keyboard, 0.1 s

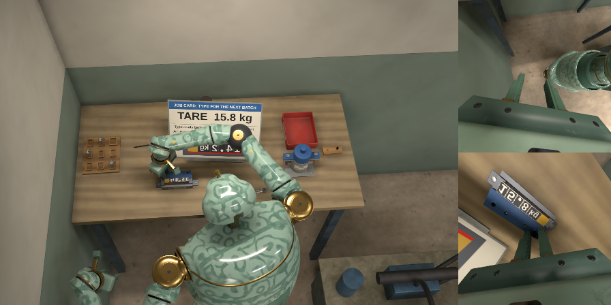R -214 1789 924, 0 100 -1, -56 0 -83, 16. L -386 1796 515, 17 90 40, 94 -3 -34, 41. Base. Camera 1841, 2 87 50, 100 -2 0

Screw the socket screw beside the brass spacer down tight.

-
